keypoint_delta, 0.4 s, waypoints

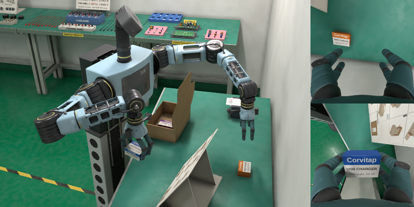R -91 894 1103, 0 100 1, 80 0 -60, 68, tips 19 -43 131, 19 41 131, -19 42 131, -19 -43 131. L 405 1024 1392, 8 100 -1, 11 0 99, 88, tips 19 52 131, 19 -52 131, -19 -52 131, -19 52 131. Base. Camera 1193, -1 53 85, 100 2 0

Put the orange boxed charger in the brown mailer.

R501500500511500490487500508t500514499i500477497m500478497r500523497 L500500500501501504500501495t500500500i500500500m500500500r500500500 B500489429
